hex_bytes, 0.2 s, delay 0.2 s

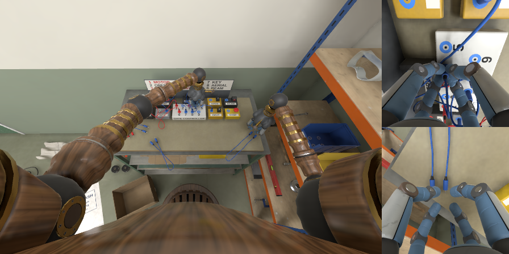R 444 821 459, 0 100 0, 3 0 100, 33, tips 0 -27 178, 27 0 179, 0 26 179, -27 0 179. L 35 834 685, -5 100 4, 71 6 -70, 6, tips 0 13 179, 13 -1 179, 0 -13 179, -13 -1 179. Base. Head 0 60. Camera 918, 0 87 50, 100 0 0

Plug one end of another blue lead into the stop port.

8577B586980480281DD49800800800800800800800800800800800800800800800800800800FFF800800800800800800800800800800800800800800800800800
